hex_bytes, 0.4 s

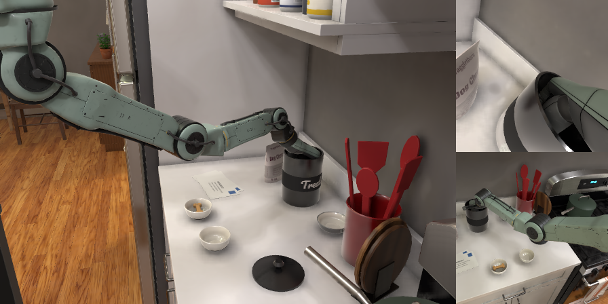R 250 631 1250, 0 100 0, 95 0 32, 8, tips 20 38 149, 21 76 150, 8 54 76, -14 52 68. Camera 707, 0 39 92, 100 0 0

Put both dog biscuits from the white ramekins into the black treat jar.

8027FF873800800800EA47E670684A7DD8F284D800800800800800800
